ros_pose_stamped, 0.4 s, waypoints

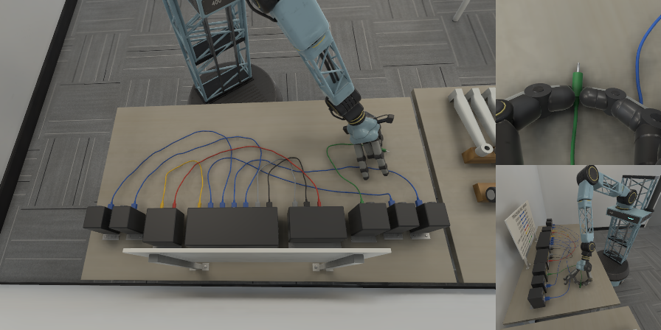R 831 201 9, 57 36 -74, 64 -76 13, 4, tips 0 -16 158, 30 102 173, 0 11 161, -30 119 162. Base. Camera 992 -383 976, -36 14 -92, 53 85 -7
pose: {position: {x: 0.8309, y: 0.2010, z: 0.0094}, orientation: {x: -0.868, y: -0.340, z: -0.356, w: 0.066}}
gripper: {position: 0.0041}
thumb: {thumb_x: 0.0000, thumb_y: -0.0160, thumb_z: 0.1579}
index: {index_x: 0.0303, index_y: 0.1016, index_z: 0.1732}
middle: {middle_x: 0.0000, middle_y: 0.0114, middle_z: 0.1606}
ring: {ring_x: -0.0303, ring_y: 0.1191, ring_z: 0.1620}
base: {forward: 0.0000, left: 0.0000, turn_left: 0.000}

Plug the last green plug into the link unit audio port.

pose: {position: {x: 0.8298, y: 0.2024, z: 0.0101}, orientation: {x: -0.869, y: -0.337, z: -0.353, w: 0.083}}
gripper: {position: 0.0003}
thumb: {thumb_x: 0.0000, thumb_y: -0.0012, thumb_z: 0.1485}
index: {index_x: 0.0303, index_y: 0.0961, index_z: 0.1759}
middle: {middle_x: 0.0000, middle_y: -0.0125, middle_z: 0.1442}
ring: {ring_x: -0.0303, ring_y: 0.1084, ring_z: 0.1703}
